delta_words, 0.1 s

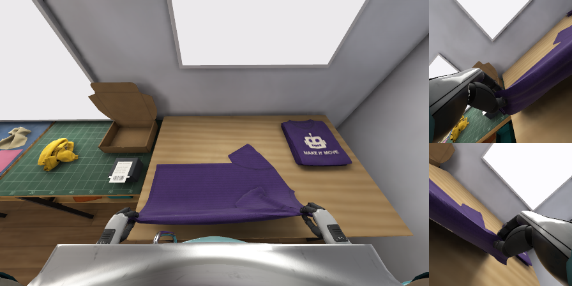R 314 547 107, -1 91 42, -1 -42 91, 0, tips 16 43 122, 20 58 125, 4 57 125. L -284 564 99, 0 91 42, 1 42 -91, 0, tips 15 -43 123, 21 -56 126, 3 -53 124. Base. Head 0 52. Camera 699, 0 79 62, 100 0 0

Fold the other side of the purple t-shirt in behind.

R up 24 near 1t504531482i500474488m500488493 L up 24 tipaway 0t505466480i499527486m502511494 B500500500
